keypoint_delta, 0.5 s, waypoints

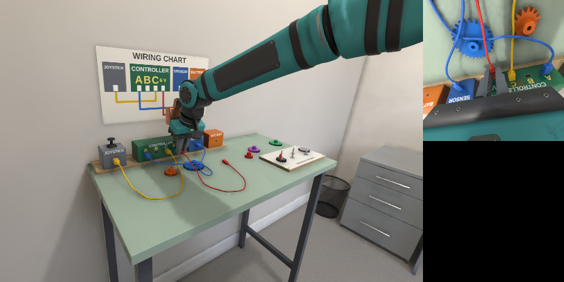R -90 279 703, -23 93 29, -79 0 -61, 11. Camera 328, 2 32 95, 100 -7 0

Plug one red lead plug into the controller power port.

R489500515491499493508499507
